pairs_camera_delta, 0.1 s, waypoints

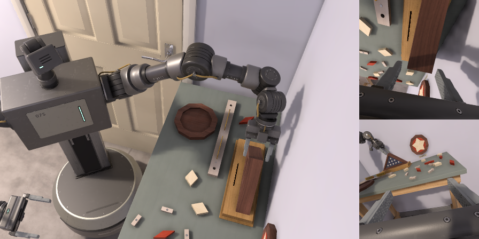R -474 338 1148, 99 15 -2, -14 86 -49, 110. L 273 126 1192, -13 88 45, 96 22 -16, 68. Base. Camera 1232, 0 -59 -81

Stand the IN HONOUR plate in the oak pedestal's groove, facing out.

R: position x=-1 y=+0 z=+1 | L: position x=-22 y=-47 z=+45 rotation rx=-1.7 ry=-7.7 rz=-1.6 | base forward=+0 left=+0 turn_left=+0.0
